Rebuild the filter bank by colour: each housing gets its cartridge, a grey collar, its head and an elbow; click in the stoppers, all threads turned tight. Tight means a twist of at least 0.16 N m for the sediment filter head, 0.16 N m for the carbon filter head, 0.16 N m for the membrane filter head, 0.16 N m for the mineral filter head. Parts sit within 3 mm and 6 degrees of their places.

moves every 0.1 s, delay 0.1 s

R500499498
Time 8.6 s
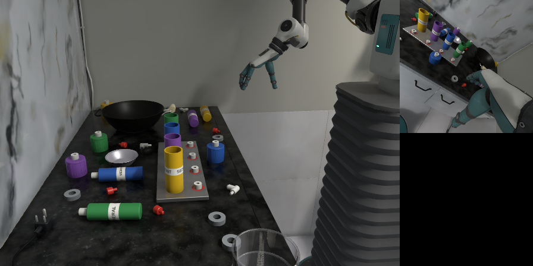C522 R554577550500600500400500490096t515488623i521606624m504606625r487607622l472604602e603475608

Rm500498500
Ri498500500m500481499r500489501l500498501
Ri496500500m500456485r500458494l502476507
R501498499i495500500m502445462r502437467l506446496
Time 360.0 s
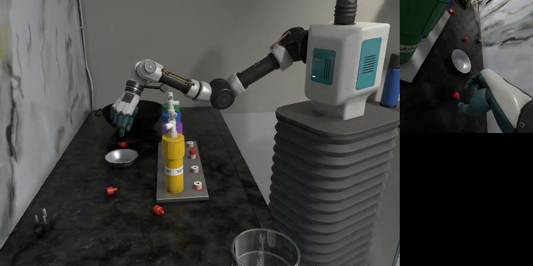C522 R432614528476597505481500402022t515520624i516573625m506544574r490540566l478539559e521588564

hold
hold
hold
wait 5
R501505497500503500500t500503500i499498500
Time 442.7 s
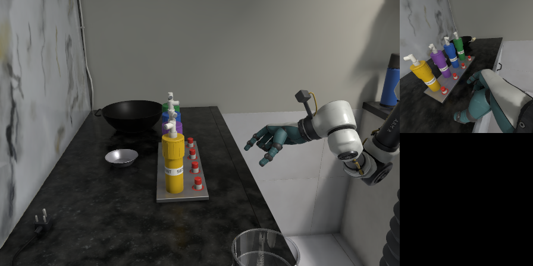C522 R539599451429567478470500596055t515499624i515594625m506543574r490540566l479539560e629619474

done
